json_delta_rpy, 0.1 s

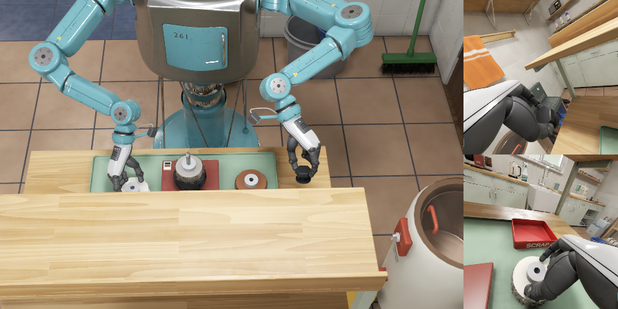R 585 -147 47, 23 34 -91, 83 -56 0, 37, tips 15 11 124, 15 82 125, 6 44 71. L 628 328 258, 40 7 -91, -53 -79 -29, 19, tips 15 -24 124, 15 -71 125, 6 -45 63. Base. Camera 1506 192 1572, -57 -3 -82, -7 100 1

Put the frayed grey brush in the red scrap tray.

{"right": {"position": {"x": -0.7, "y": -2.1, "z": 9.1}, "grip": 0.39}, "left": {"grip": 0.04}}
